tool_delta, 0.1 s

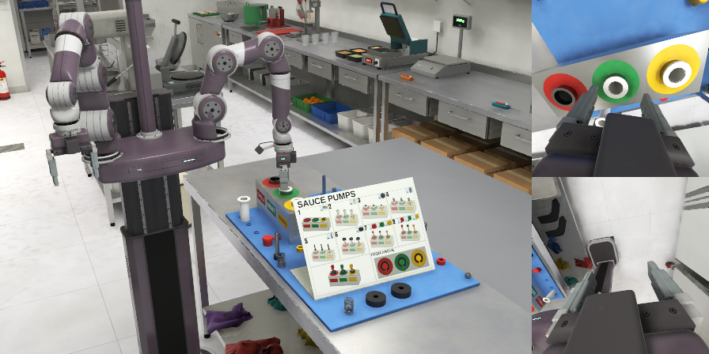R -533 578 1496, 0 100 0, -90 0 -44, 94. L 32 842 2039, 1 100 0, -7 0 -100, 79. Base. Camera 1023, -2 37 93, 100 4 0

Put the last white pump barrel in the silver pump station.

R500500500500500500500 L494526492500500500500 B500500500
